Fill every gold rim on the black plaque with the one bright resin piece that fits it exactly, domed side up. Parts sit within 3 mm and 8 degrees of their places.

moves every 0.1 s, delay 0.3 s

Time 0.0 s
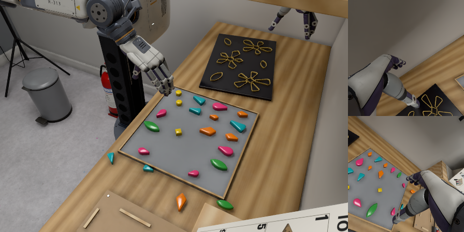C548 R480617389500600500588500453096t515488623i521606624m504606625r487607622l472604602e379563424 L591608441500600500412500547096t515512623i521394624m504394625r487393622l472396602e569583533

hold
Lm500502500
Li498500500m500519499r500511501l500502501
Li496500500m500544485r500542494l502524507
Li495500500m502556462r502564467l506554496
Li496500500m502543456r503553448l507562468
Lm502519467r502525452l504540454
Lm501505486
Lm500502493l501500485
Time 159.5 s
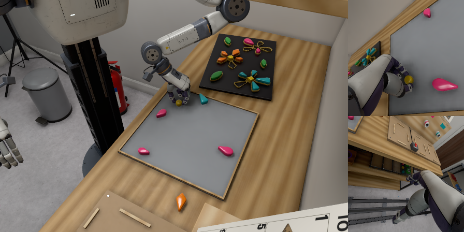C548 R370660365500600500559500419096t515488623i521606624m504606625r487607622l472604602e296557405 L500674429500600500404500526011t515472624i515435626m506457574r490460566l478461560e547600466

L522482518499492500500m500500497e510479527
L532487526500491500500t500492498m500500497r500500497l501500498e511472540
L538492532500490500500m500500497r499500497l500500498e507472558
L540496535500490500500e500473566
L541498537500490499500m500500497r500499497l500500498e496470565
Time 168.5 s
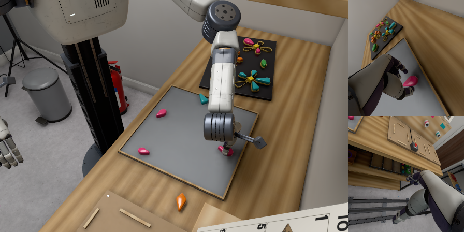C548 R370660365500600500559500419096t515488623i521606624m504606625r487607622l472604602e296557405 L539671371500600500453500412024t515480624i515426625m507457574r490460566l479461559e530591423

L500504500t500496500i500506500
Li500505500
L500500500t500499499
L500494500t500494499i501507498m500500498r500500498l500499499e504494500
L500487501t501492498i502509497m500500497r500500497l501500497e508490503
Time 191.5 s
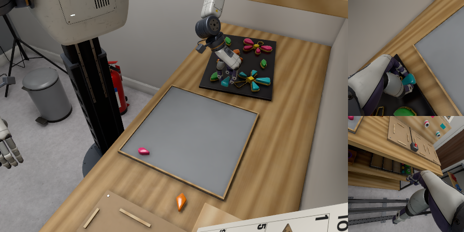C548 R370660365500600500559500419096t515488623i521606624m504606625r487607622l472604602e296557405 L549664447500600500414500551011t515473624i515437626m507455563r490457556l478458551e542565525

L519505512500520500500
L518507511500520500500
L515508509500518500500
L511508506499515500500
L506506503499510500500
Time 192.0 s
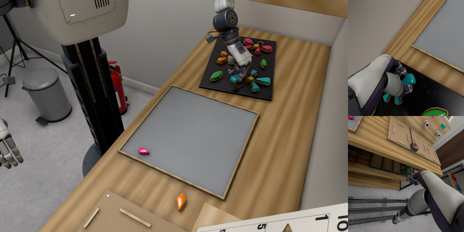C548 R370660365500600500559500419096t515488623i521606624m504606625r487607622l472604602e296557405 L559665454500600500438500578011t515473624i515437626m507455563r490457556l478458551e538558531

L502503501500505500500
hold
hold
hold
L501505500499498500500
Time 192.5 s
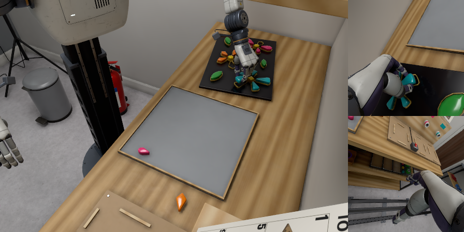C548 R370660365500600500559500419096t515488623i521606624m504606625r487607622l472604602e296557405 L564668457500600500457500590011t515473624i515437626m507455563r490457556l478458551e538558530

L502509499498497500500
L502510498
L501508499
L500506500
L499505500
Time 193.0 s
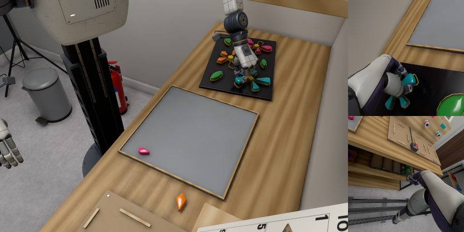C548 R370660365500600500559500419096t515488623i521606624m504606625r487607622l472604602e296557405 L565670456500600499456501590011t515473624i515437626m507455563r490457556l478458551e539560530

L499504500
L499502500t501493498i501507498
L499501500t500498500i500502500
Lt500501500i500499500
Lt500503500i500497500
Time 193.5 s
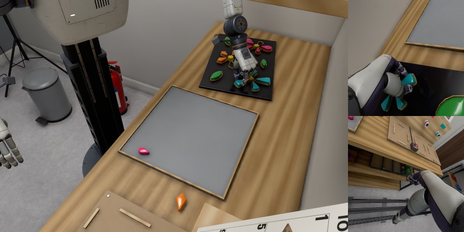C548 R370660365500600500559500419096t515488623i521606624m504606625r487607622l472604602e296557405 L565673456500600498455502589011t515473624i515437626m507455563r490457556l478458551e540562529

Lt500505500i500495500
Lt501506500i500492499m500499503r500502504l501502502
Lt500502500i500494499m499501506r500501504l500501503
Li500497500m499500507r500502507l501502505
Lt500498500m499500506l500501503
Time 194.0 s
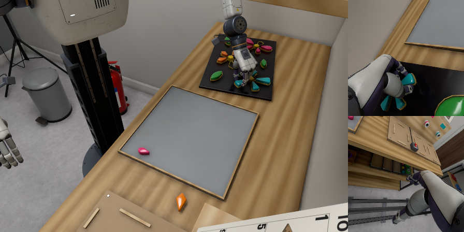C548 R370660365500600500559500419096t515488623i521606624m504606625r487607622l472604602e296557405 L564673456500600498455502589016t515476624i515434626m507455563r490457556l478458551e540562529

L500495500i500501500m500500505r499500504
L500490498m500501504r500500502l500500502
L500485493500497500500r500500502
L498483485500495500500t500504500i500496500
L495485471500493500500i500496500m500500501r500500502l500500502
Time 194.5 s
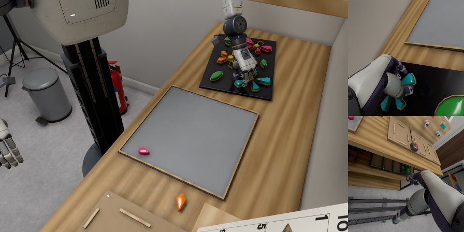C548 R370660365500600500559500419096t515488623i521606624m504606625r487607622l472604602e296557405 L564673456500600498455502589020t515477624i515428626m506456571r490459563l478460556e539562529

L493489458501491500500
L491494448501490500500
L489496444500491500500
L487498444500491500500l501501501e521523462
L486499444500491500500e521522455
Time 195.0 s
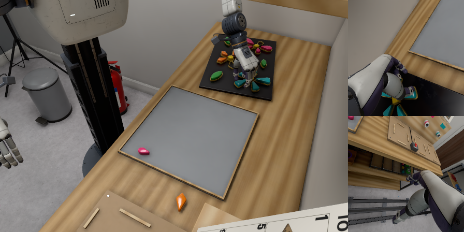C548 R370660365500600500559500419096t515488623i521606624m504606625r487607622l472604602e296557405 L562666445501600499447501585024t515480624i515425625m506457574r490459566l478460559e541562527

L485499443500491500500e519523450
L482501445501490500500e515525449
L480501446501490500500e512523446
L479500446500491500500e508521442
L478500447500491500500
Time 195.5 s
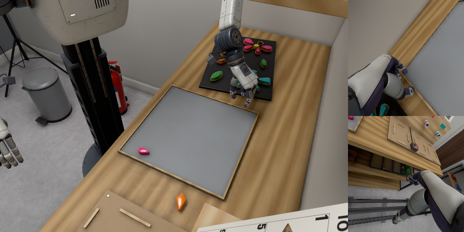C548 R370660365500600500559500419096t515488623i521606624m504606625r487607622l472604602e296557405 L555665417500600499433501575025t515481624i515425625m506457574r490459566l479461560e551574506

L476499447500491500500
L474500448500491500500
L473500449500491499500
L472500450500491499500e485516440
L470500451500490500500e481513440
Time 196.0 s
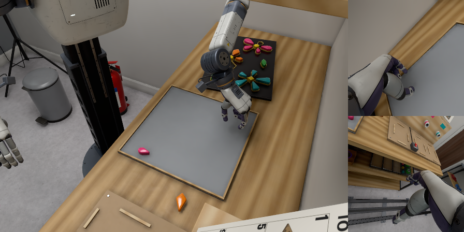C548 R370660365500600500559500419096t515488623i521606624m504606625r487607622l472604602e296557404 L544665389499600500422500562025t515481624i515425625m506457574r490459566l479461560e553586477

L469499451500490500500e477512443
L467500452500491500500e471513444
L467500454500491499500e467511446
L465500454500491499500e463509448
L463502455500491500500e458508450
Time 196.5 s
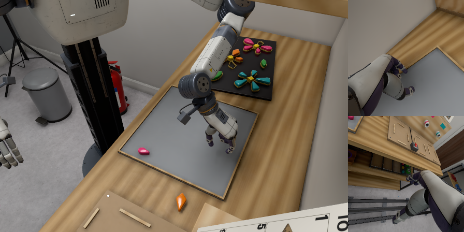C548 R370660365500600500559500419096t515488623i521606624m504606625r487607622l472604602e296557404 L529665364499600500412499548025t515481624i515425625m506457574r490459566l479461560e544594447

L463504457500491500500e454507453
L464508461500490500500e450506458
L468510466499491499500e451505464
L475510475499492499500
L484509484499494499500
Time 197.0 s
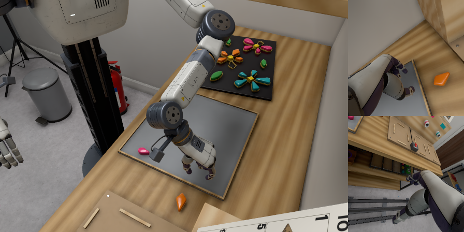C548 R370660365500600500559500419096t515488623i521606624m504606625r487607622l472604602e296557404 L510666341499600501406499533025t515481624i515425625m506457574r490459566l479461560e524599421

L493505492
L498502498500499500500
hold
hold
hold
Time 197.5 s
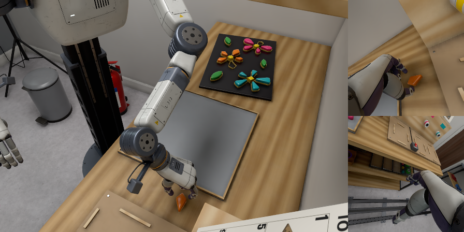C548 R370660365500600500559500419096t515488623i521606624m504606625r487607622l472604602e296557405 L499670329500600500402500521025t515481624i515425625m506457574r490459566l479461560e505601409

L501509500
L502517500500499500500t500495500i500504500
L501517501
L500511500t500495500i500504500
L500506500t500496500i500504500
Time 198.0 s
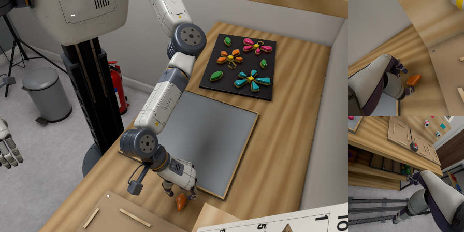C548 R370660365500600500559500419096t515488623i521606624m504606625r487607622l472604602e296557405 L499672329500600500402500521025t515481624i515425625m506457574r490459566l479461560e504601409

L500503500t500496500i500504500
L500501500t500496500i500504500
L500499500t500496500i500505500
L500493500t500498499i500503499r500500499
L501485500500501500500t500494498i500507498m500500498r500500497l500499498
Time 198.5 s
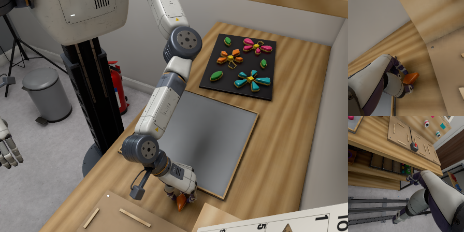C548 R370660365500600500559500419096t515488623i521606624m504606625r487607622l472604602e296557405 L499677330500600500402500520015t515474624i515431625m506457574r490459566l479461560e502603409

L505478502500505500500t501492498i501508498m500500497l501500497
L512475506500511500500m500500497r500500497e534488512
L524478511500516500500m500500497r500500497l501500497e545486521
L534484517500519501500m500500497r500500497e550488529
L540491521500520501500t500492498m500500497r500500497l500500498e550489537
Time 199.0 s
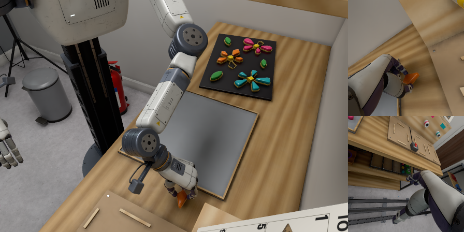C548 R370660365500600500559500419096t515488623i521606624m504606625r487607622l472604602e296557405 L500670330500600500403500525014t515473624i515432625m506457572r490459564l479461558e506602410

L542495524500520500500m500500497r500500497l500500498e547489541
L543498526500520500500e542489543
L542499527500520501500m500500497r500499497l500499498e538489545
L541499528500521501500e534488545
L540500529500520500500m500500497l500499498e529487545
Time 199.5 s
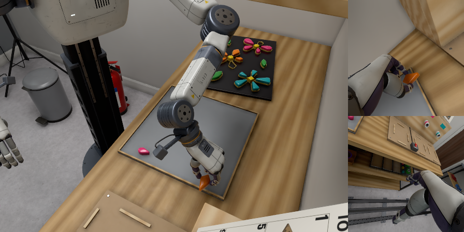C548 R370660365500600500559500419096t515488623i521606624m504606625r487607622l472604602e296557405 L519664339501600500417501556013t515473624i515432625m506456568r491460560l479461554e530595425

L540500531500520500500i501508498m500499498r499499498e525486545
L539500532500520500500e522483545
L537500533500520500500
L535500534500520501500m500499499r500499499l500499499
L534500536500520501500
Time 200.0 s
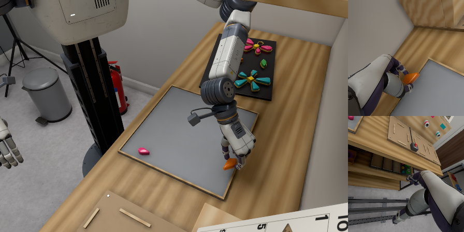C548 R370660365500600500559500419096t515488623i521606624m504606625r487607622l472604602e296557405 L540664354500600500442500582014t515473624i515432625m506456564r490458557l479460552e547589448

L533500537500520500500
L529500538500519500500
L525500537500518500500
L522500536500518500500
L521500536500517500500
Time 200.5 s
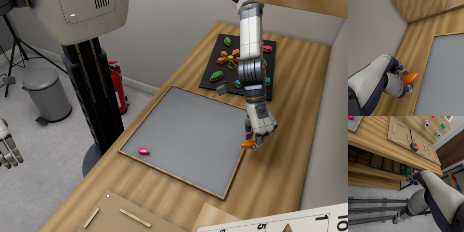C548 R370660365500600500559500419096t515488623i521606624m504606625r487607622l472604602e296557405 L558664372500600500474500597014t515473624i515432625m506455563r490457556l478459551e554580468

L519500538500518500500
L517500542500519500500
L516500545500520501500
L514500547500521501500
L511500548500521500500
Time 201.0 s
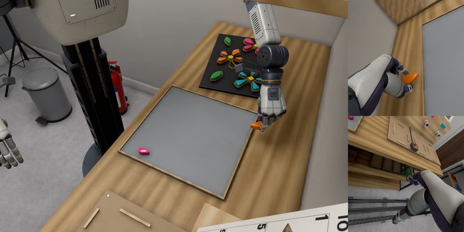C548 R370660365500600500559500419096t515488623i521606624m504606625r487607622l472604602e296557405 L569664391500600500505500600014t515473624i515432625m506455563r490457556l478459551e556575483

L509500548500521500500
L506500549501521500500
L503500549501521500500
L501501550501521500500
L499501550500520500500
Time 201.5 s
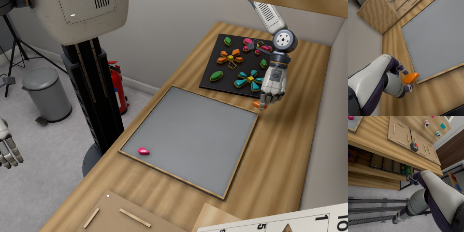C548 R370660365500600500559500419096t515488623i521606624m504606625r487607622l472604602e296557405 L576664415500600500540500592014t515473624i515432625m506455563r490457556l478459551e553578497

L497500549500520501500
L495500549501520501500
L493500549501520500500
L490501549501521500500
L488500548500521500500
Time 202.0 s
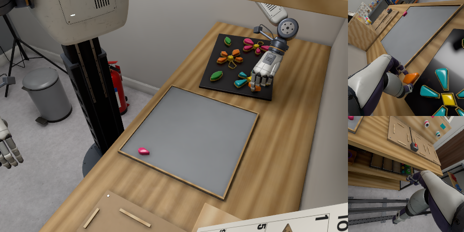C548 R370660365500600500559500419096t515488623i521606624m504606625r487607622l472604602e296557405 L576664441500600499570500571014t515473624i515432625m506455563r490457556l478459551e550575507

L487500547500520501500
L486501547501520501500
L485502547501520500500
L484504545501520500500
L484507541500520500500
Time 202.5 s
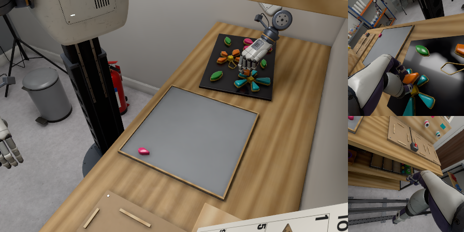C548 R370660365500600500559500419096t515488623i521606624m504606625r487607622l472604602e296557405 L570664466500600499591500542014t515473624i515432625m506455563r490457556l478459551e547570517

L485509535500519501500t502493498
L490509525501516501500
L494507514501512500500
L497504506
L499501502
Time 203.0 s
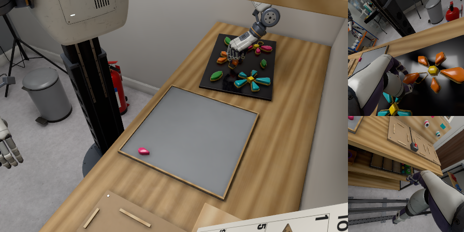C548 R370660365500600500559500419096t515488623i521606624m504606625r487607622l472604602e296557405 L563667487500600499600500508014t515473624i515432625m506455563r490457556l478459551e543565523

hold
hold
L501505499501501501500
L501510498501502502500t500492499
L501511498501502502500
L500508499
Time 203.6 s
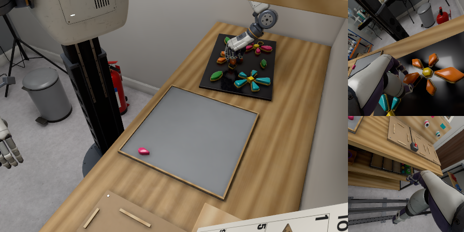C548 R370660365500600500559500419096t515488623i521606624m504606625r487607622l472604602e296557405 L562668489500600500600500500014t516473624i515433625m506455563r490457556l478459551e543565524

L500506500
L500504500
L500503499
L500503499t500494499i501505499
L500502499t500498500i500502500
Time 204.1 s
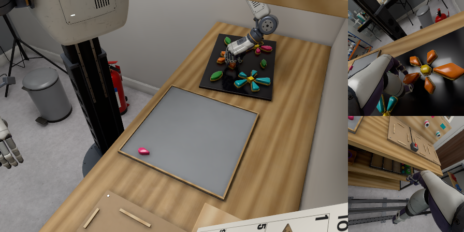C548 R370660365500600500559500419096t515488623i521606624m504606625r487607622l472604602e296557405 L562673489498600501600502498014t516473624i515433625m506455563r490457556l478459551e545569521

Lt500501500i500499500
Lt500503500i500497500
Lt500504500i500496500
hold
Lt500503500i500499500
Lt500503500m500501504r500502502l500502502
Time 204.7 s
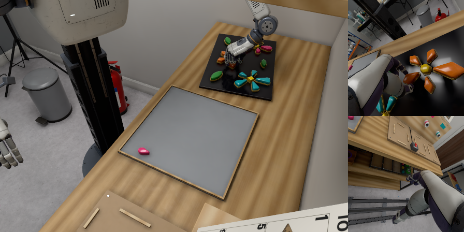C548 R370660365500600500559500419096t515488623i521606624m504606625r487607622l472604602e296557405 L562673488498600501600502498017t516474624i515431625m506455563r490457556l478459551e545570520

L500499500m500502507r500502506l500502505
L500495500i500499500m500502507r500501505l500501504
L499489499500501499500m500500506r500501504l501500503
L496484495500506499500m500500505r500500502l501500504
L490482487500511500500t500498500r500500505l501501505
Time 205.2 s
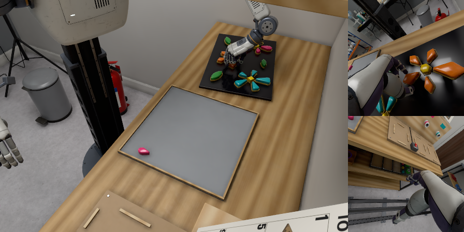C548 R370660365500600500559500419096t515488623i521606624m504606625r487607622l472604602e296557405 L562673488498600502600502498022t516479624i515428625m506456568r490460559l478461554e545570520

L481485475500516500500t500494499i500505499m500500501r500500503l500500503
L473490465500518500500t499498500i499502500m500500501r500500503l500500502
L467494458499520500500t500496500i500503500l501500500
L465497454499520500500t500501500i500498500l500500501e510513481
L463499453500520500500t500501500i500500501e513515473
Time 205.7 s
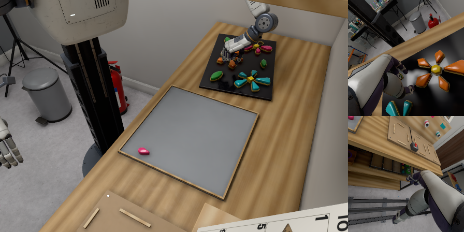C548 R370660365500600500559500419096t515488623i521606624m504606625r487607622l472604602e296557405 L557666482499600502598501481018t516476624i515429625m506457573r490460565l479461559e544567522

L463499452500520500500
L463500453500520501500
L463500453500520501500i500501499
L463500453499520500500
L463500453499520500500
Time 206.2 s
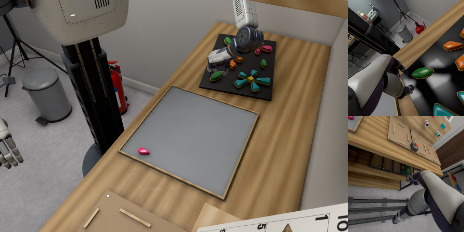C548 R370660365500600500559500419096t515488623i521606624m504606625r487607622l472604602e296557405 L538665458500600501585500448019t515477624i515429626m506457574r490460566l478461560e549573511

L463500453500520500500
L462500452500520500500e500522439
L463500453499520500500e496518437
L463500453500520501500
L464500453500520500500
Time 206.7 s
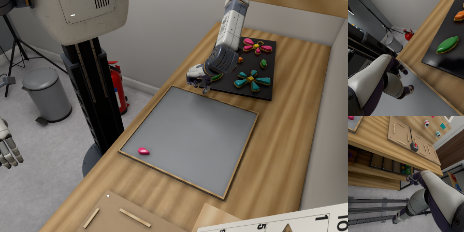C548 R370660365500600500559500419096t515488623i521606624m504606625r487607622l472604602e296557404 L518665435500600501561500421019t515477624i515430625m506457574r490460566l478461560e552587487

L463500453500520500500
L463500453500520500500
L463500454500520500500e472501435
L463500454499520500500e469492435
L463500453499520500500e464486436
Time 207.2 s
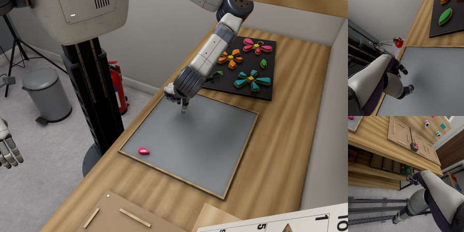C548 R370660365500600500559500419096t515488623i521606624m504606625r487607622l472604602e296557404 L499665411500600501529501404019t515477624i515430625m506457574r490460566l478461560e546596453

L463501453500520500500e457487440
L464503454500520500500e452492448
L466506457499520500500e450500458
L470508462499520500500e452510471
L478508472499517500500e462515484
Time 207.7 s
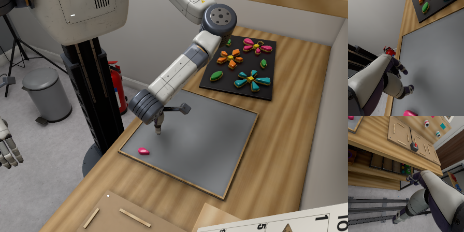C548 R370660365500600500559500419096t515488623i521606624m504606625r487607622l472604602e296557404 L480665387500600501494501400019t515477624i515430625m506457574r490460566l478461560e527593421

L486507483499513500500
L494505492499507500500
hold
hold
L500500500500500500500
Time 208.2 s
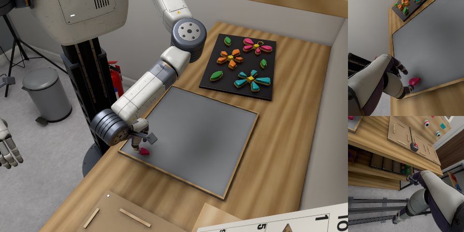C548 R370660365500600500559500419096t515488623i521606624m504606625r487607622l472604602e296557404 L468669372500600500465500406019t515477624i515430625m506457574r490460566l478461560e506596407

hold
hold
L500507501e498509504
L501513501499500501500t500495500i500503500e497515507
L501514501e497514506
L500510500499500500500
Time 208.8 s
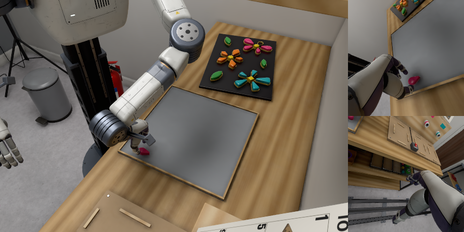C548 R370660365500600500559500419096t515488623i521606624m504606625r487607622l472604602e296557405 L467669372500600500464500407019t515477624i515430625m506457574r490460566l478461560e504596407

L500507500t500496500i500503500
Lt500496500i500503500
L500501500i500503500
L500499500t500496500i500503500
L500494500t500501500i500499500
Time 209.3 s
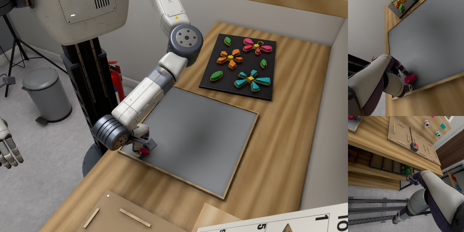C548 R370660365500600500559500419096t515488623i521606624m504606625r487607622l472604602e296557405 L468675372500600499464499407011t515471624i516433625m506457574r490460566l478461560e503601409

L500487500501499500500t500496499i500503499m500500499l501500499
L503481502501494500500t501492498i501508498m500500497r500500497l501500497
L508479506501489500500
L515482511500484500500m500500497r500500497e526494511
L521487517500481500500m500500497r500500497l501500497e532488513
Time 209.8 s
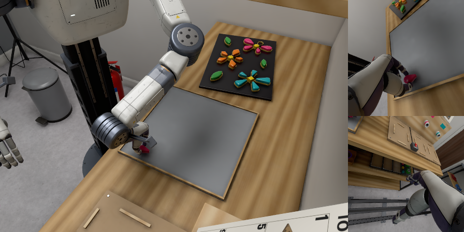C548 R370660365500600500559500419096t515488623i521606624m504606625r487607622l472604602e296557405 L468671372499600500466500406008t515469624i516434625m506457574r490460566l479461560e504601409

L526492520500480500500t500493498i501507498m500500497e537483516
L528496522501480500500m500500497r500500497e537486521
L527499523501480500500m500500497r500500497l500500498e534495526
L527499523501479500500e532500531
L527500523500479500500m500500497r500499497l500500498e531501535
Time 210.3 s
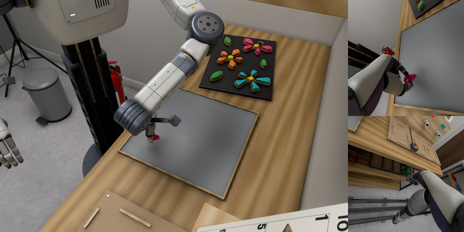C548 R370660365500600500559500419096t515488623i521606624m504606625r487607622l472604602e296557405 L477664379500600499495499400007t515468624i516435625m507457569r490460561l480461555e518595414

L527501524500480501500e529500536
L527500524500480501500
L527500524500480500500m500499498r499499499l500499499
L527500524501480500500
L526500525501480500500
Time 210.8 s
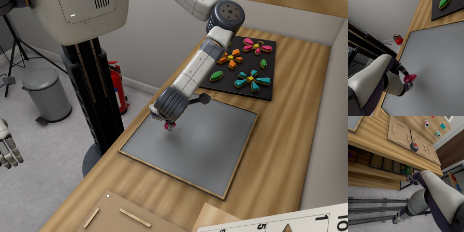C548 R370660365500600500559500419096t515488623i521606624m504606625r487607622l472604602e296557405 L491664391500600500531500405007t515468624i516435625m507457565r491459557l479461553e534594430

L526500525500480500500m500499499r500499499l500499499
L526500524500480500500
L526500525500480500500
L525500525500480500500
L526500525500480500500
